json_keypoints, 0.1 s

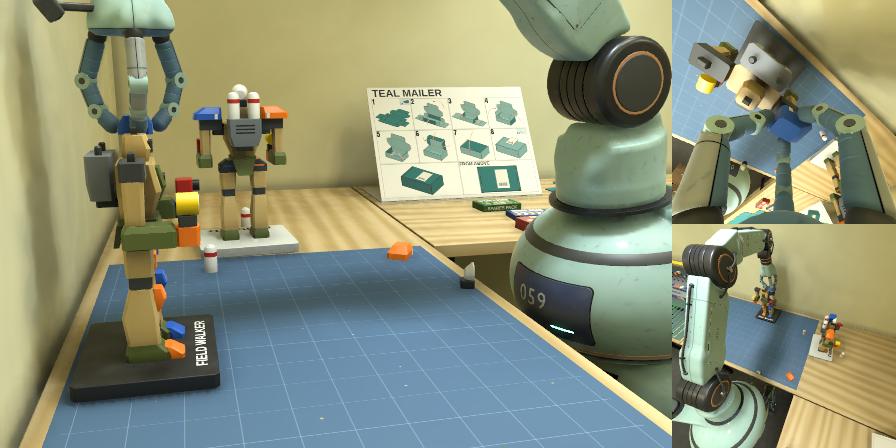R 577 -96 1040, 0 -2 -100, -11 -99 2, 34, tips 0 -21 145, 24 13 146, -24 13 145. Base. Camera 719 646 1099, -45 -86 -23, -89 46 0
{"arm": {"points": [577.5, -93.5, 1160.3, 580.4, -69.0, 1039.8, 574.3, -122.8, 1040.9], "thumb": [0.0, -20.8, 144.8], "index": [23.9, 12.7, 145.6], "middle": [-23.9, 13.3, 145.4]}, "base": [0.0, 0.0, 0.000]}

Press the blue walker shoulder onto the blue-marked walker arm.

{"arm": {"points": [576.7, -95.2, 1155.2, 579.4, -77.2, 1035.0, 574.9, -116.4, 1035.5], "thumb": [0.0, -17.8, 143.7], "index": [13.9, 10.6, 142.6], "middle": [-14.3, 10.6, 142.4]}, "base": [-0.1, 0.1, 0.000]}
